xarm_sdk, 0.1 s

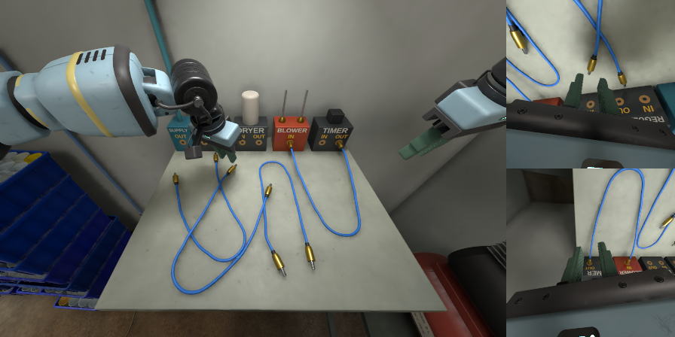R 464 -306 180, 27 8 -96, -28 96 0, 25. L 571 71 73, 25 -15 -96, 50 87 -1, 25. Base. Head 0 45. Camera 217 -1 382, 70 0 -71, 0 -100 0
right.set_servo_cartesian([464.0, -306.3, 180.1, -179.8, 16.4, -163.4])
right.set_gripper_position(195)
left.set_servo_cartesian([571.4, 71.0, 73.1, -179.6, 16.7, 150.3])
left.set_gripper_position(193)
base.move(0.0, 0.0, 0.0)
head.move(0.0, 45.4)

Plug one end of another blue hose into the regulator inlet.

right.set_servo_cartesian([447.6, -323.2, 189.0, -179.7, 16.3, -162.2])
left.set_servo_cartesian([574.2, 66.2, 49.7, -179.5, 17.5, 149.1])
base.move(0.1, 0.1, 0.0)
